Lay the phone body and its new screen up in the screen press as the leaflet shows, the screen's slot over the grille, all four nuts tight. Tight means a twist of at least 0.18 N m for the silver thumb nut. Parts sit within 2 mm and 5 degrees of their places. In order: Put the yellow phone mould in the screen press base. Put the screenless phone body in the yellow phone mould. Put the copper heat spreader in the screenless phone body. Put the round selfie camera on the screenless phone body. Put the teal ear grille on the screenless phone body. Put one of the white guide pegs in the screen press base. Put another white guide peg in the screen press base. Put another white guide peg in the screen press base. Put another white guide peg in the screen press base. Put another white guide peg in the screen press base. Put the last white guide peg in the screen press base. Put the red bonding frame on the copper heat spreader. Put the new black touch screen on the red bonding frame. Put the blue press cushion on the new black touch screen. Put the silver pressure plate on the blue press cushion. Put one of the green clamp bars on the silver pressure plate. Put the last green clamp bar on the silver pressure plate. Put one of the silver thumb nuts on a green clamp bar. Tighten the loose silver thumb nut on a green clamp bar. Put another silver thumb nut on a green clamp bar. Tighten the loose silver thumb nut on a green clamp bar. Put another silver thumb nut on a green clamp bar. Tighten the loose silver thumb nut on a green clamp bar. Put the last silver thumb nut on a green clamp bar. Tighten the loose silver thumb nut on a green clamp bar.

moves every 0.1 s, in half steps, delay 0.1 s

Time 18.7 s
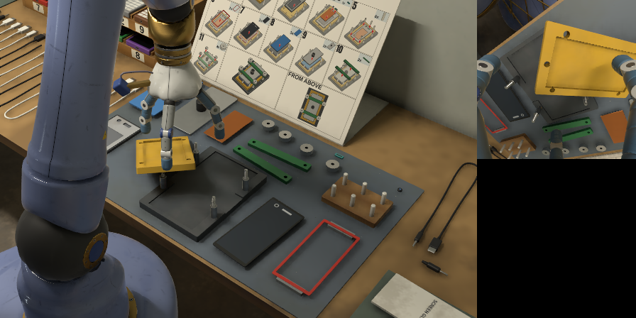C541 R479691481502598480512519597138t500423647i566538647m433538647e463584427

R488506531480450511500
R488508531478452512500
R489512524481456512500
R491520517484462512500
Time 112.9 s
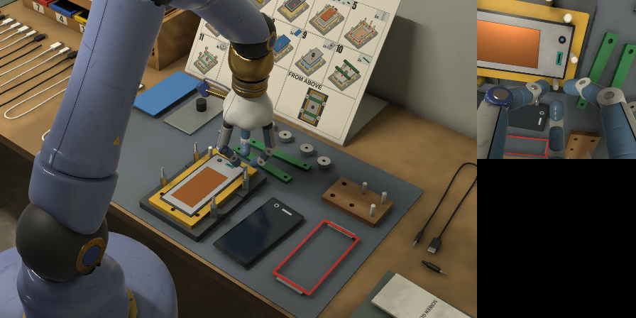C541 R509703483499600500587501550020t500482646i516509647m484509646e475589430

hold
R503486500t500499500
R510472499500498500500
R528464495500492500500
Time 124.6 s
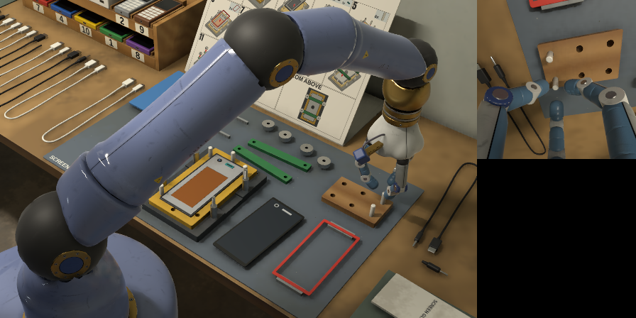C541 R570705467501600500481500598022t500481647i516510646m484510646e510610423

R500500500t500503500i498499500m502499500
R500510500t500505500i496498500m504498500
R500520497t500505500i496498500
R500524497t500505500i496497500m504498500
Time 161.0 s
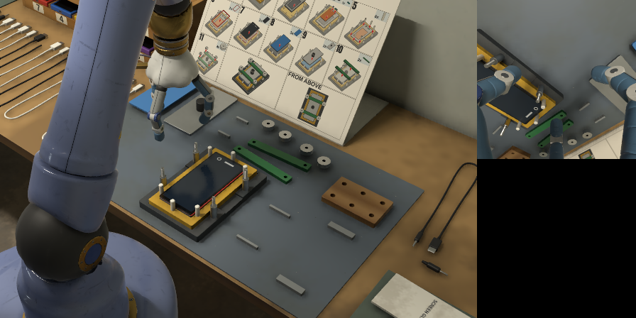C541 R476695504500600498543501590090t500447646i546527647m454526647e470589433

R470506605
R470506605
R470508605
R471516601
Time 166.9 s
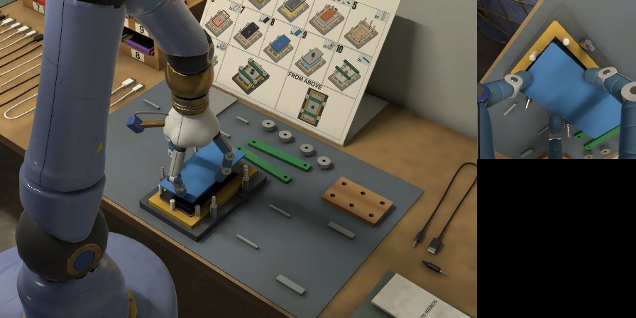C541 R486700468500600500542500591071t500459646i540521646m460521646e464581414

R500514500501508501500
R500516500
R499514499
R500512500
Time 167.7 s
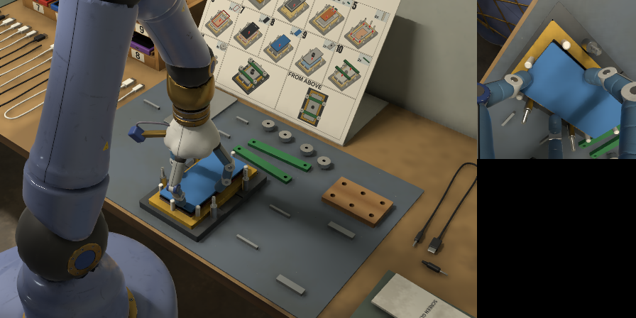C541 R486706468500600500546500589071t500459646i540521646m460521646e467582417

hold
hold
hold
R500500500
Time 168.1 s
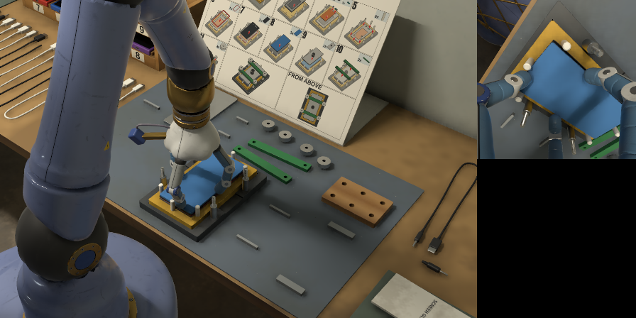C541 R486707468500600500546500589071t500459646i540521646m460521646e468582418

Rt500502500i492497499m508498499
Rt500498500i497500500m503500500
Rt500493500i502503500m498504500
Rt500491500i504504500m496505500
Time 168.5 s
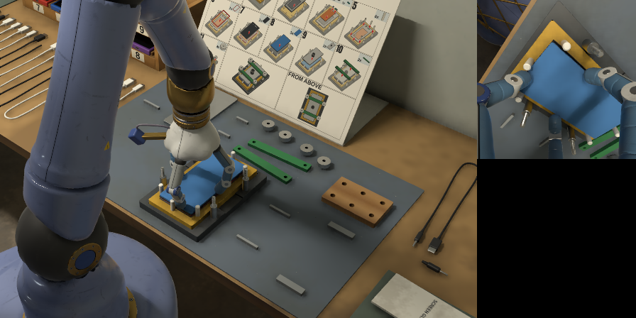C541 R486707468500600500546500589071t500458646i540521646m460521646e468582418

Rt500493501i505504500m495505500
Rm497502500
Ri501501500
hold
R500496500
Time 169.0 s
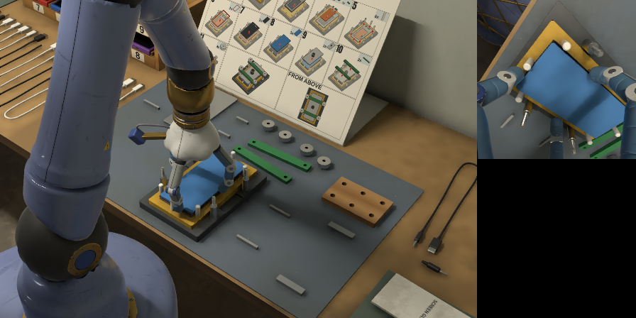C541 R486707468500600500546500589086t500449647i544525647m456525646e468582418

R500486500
R500476500
R500468500
R500470500
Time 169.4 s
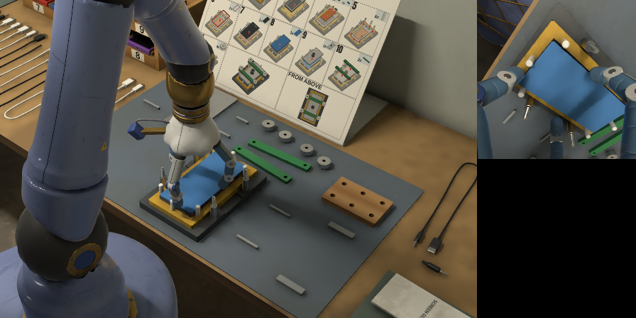C541 R486704468500600500546500589086t500449647i544525647m456525646e466581416

R500476500
R500484500
hold
hold
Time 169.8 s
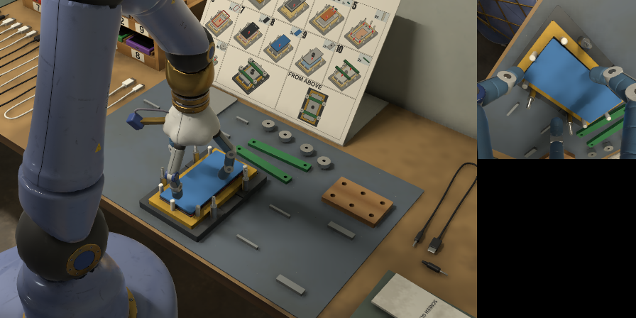C541 R486699468500600500546500589086t500449647i544525647m456525646e463580413

hold
R500486506500502500500t500505500i496497500m504497500
R499474517500506500500t500510500i491495500m509494500
R500476544500514500500t500512500i490494500m510494500
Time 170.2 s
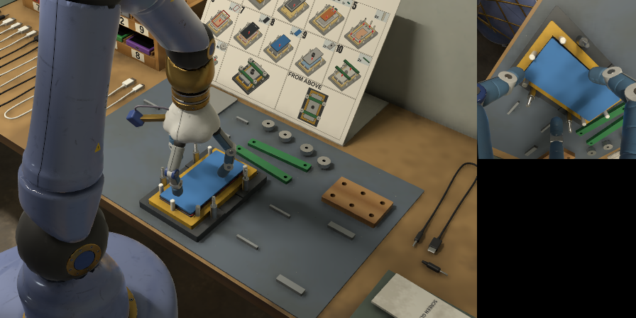C541 R486697469500600500547500588080t500452647i542524647m458524646e463580413

R502484572500520500500t500512500i489494500m510494500
R502496593500526500500t500513500i490494500m510494500
R502502605500530500500t500508500i489494500m510494500
R502506610500532500500t500506499i496498500m504498500
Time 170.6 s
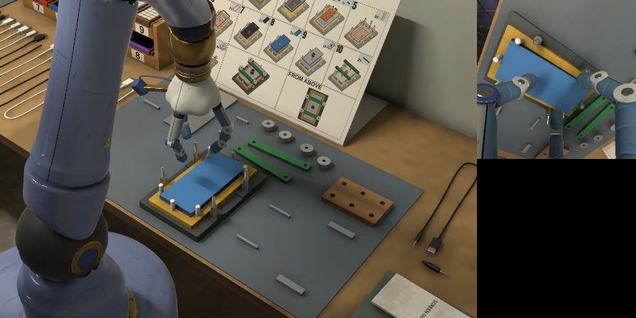C541 R486695484500600500560500580050t500468647i529517647m471517647e467583420

R500506612503532500500t500504500i496498500m504498500
R502506610503532500500t500509498i491495497m509495497
R502506610501534499500t500501500i498499500m502499500
R502506613501534499500e513558578
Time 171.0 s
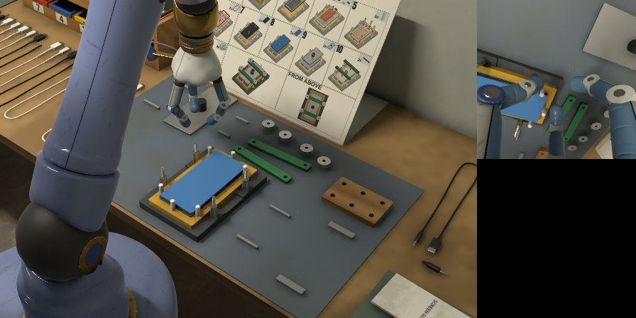C541 R487696505500600499575501566037t500474646i523513646m477513646e473591436

R503506612501532499500
R503514606503530500500
R502524596503528500500
R502538572503522497500
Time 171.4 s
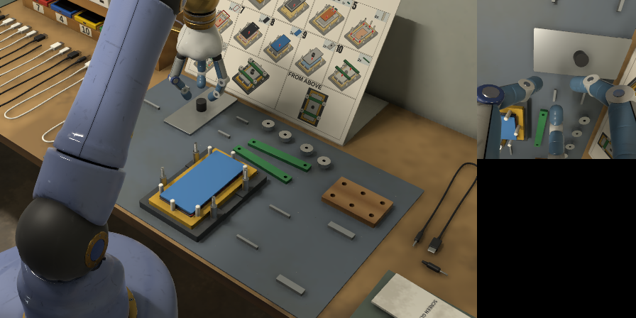C541 R488698530500600499590501544038t500473647i523513647m476513646e474605453

R500548547503514497500
R501544524
R501532510
R501516501
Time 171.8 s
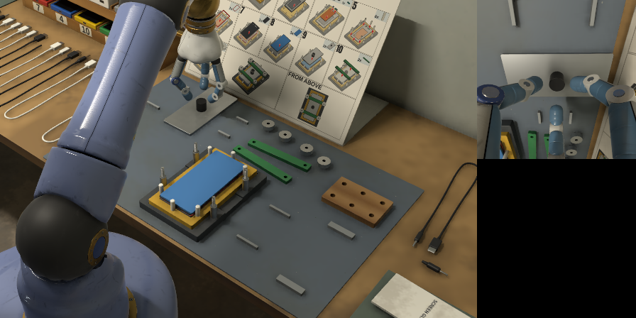C541 R488707539501600499593500536038t500473647i523514647m476513646e474617463

hold
hold
hold
R500512500t500505500i496498500m504498500
R500522500
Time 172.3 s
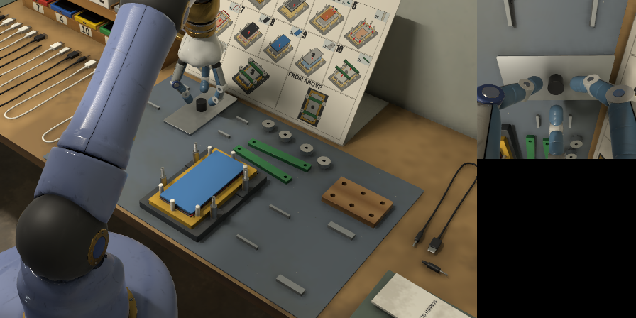C541 R488708539501600500593499536038t500473647i523514647m476513646e474618464

R500526500t500505500i496497500m504498500
R500520500t500505500i496497500m504498500
R500512500t500505500i496497500m504498500
Rt500505500i495498500m504498500
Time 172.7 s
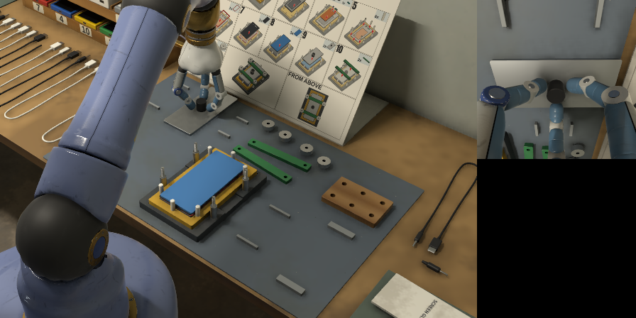C541 R488713539501600500593499536027t500479647i519511647m481511647e474619465

Rt500503500i495498500m504497500
Rt500499500i495498500m504497500
Ri499500500m502499500
Rt500514493i484491490m515491491
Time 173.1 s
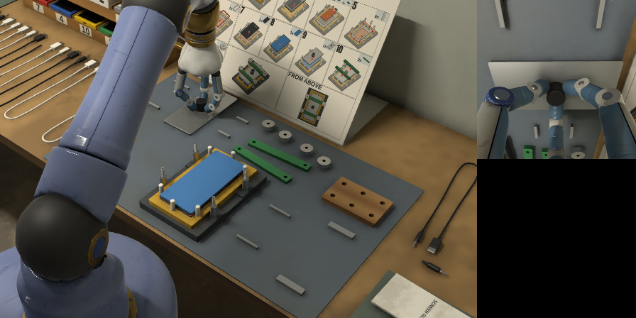C541 R488713539501600500593499536020t500481647i515509648m485509647e474620465

Rt500527485i470483477m529484478
Rt500534478i462478464m538479465
R500494500
R500482500t500531479m536478466
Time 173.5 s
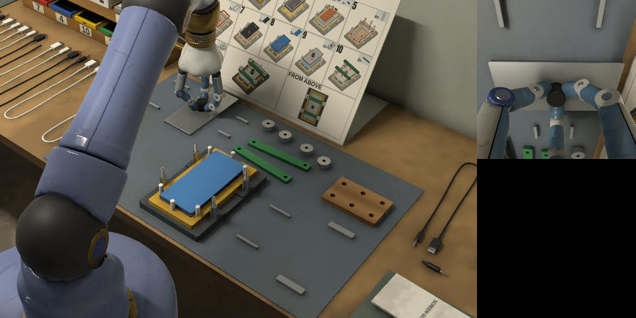C541 R488714539501600500593499536015t500485646i513508646m487509646e474620465

R500466500
R499444496
R500428486
R501432463
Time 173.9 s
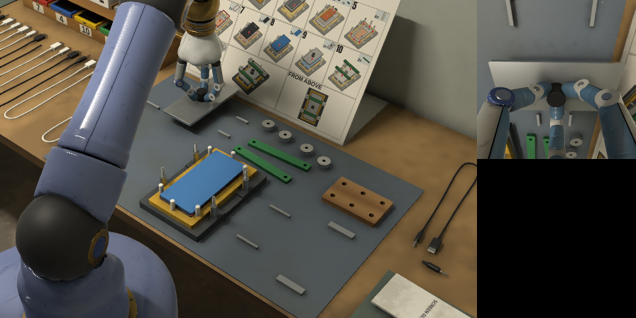C541 R488707539501600500593499536015t500485646i512508646m487509646e474617463

R503446439
R504462417
R506474401
R505480394
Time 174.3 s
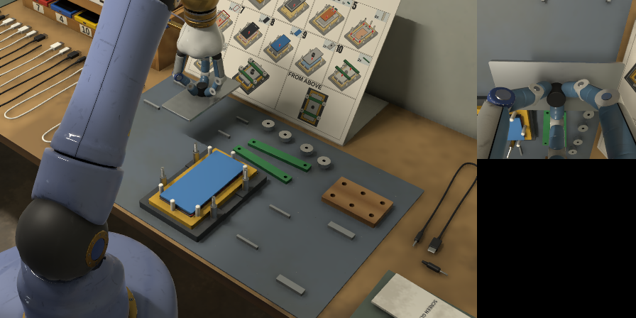C541 R488696527501600501593499536015t500485646i512508646m487509646e473603452

R505480391
R505480391
R506480393497502500500
R508480394
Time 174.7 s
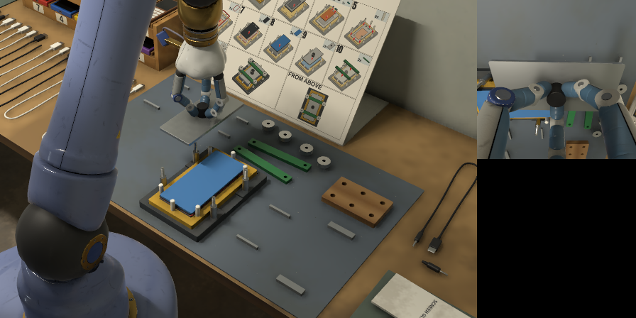C541 R489691502501600501593499536015t500485646i512508646m487509646e470590435

R506484396
R505498405
R506514421
R505534446
